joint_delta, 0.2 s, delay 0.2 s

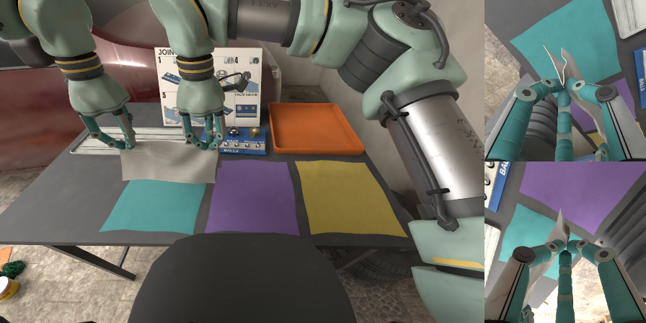R joints 111 1 -86 86 -107 118 47, 420 79 200, -4 0 -100, -100 1 4, 4, tips 0 -10 147, 8 6 147, -9 5 148. L joints -36 136 45 109 -83 96 17, 423 273 200, -4 0 -100, 100 -1 -4, 4, tips 0 10 147, 8 -6 147, -8 -6 148. Torso joints 241. Base. Head 0 47. Camera 105 2 476, 68 0 -73, 0 -100 0

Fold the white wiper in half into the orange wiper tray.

R500498499498500500500496t500503498i499498499m502498499 L500498499500499500498496t500496498i499502499m501502499 B507385499
